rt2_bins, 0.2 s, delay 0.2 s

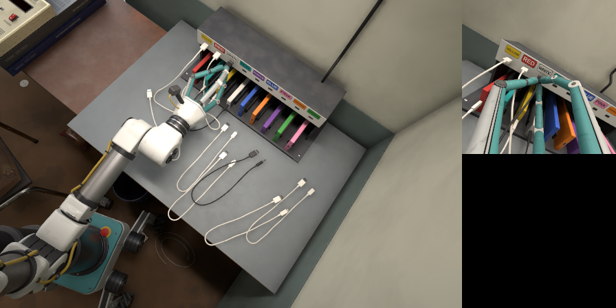R 639 -339 146, 97 -22 -7, -22 -97 0, 5, tips 0 -9 200, 8 4 200, -8 4 200. Base. Camera 180 -464 841, 32 3 -95, 33 -94 8

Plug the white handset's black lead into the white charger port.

0 131 127 129 128 128 128 251 128 132 128 127 128 128 129 128 128 128 128 128
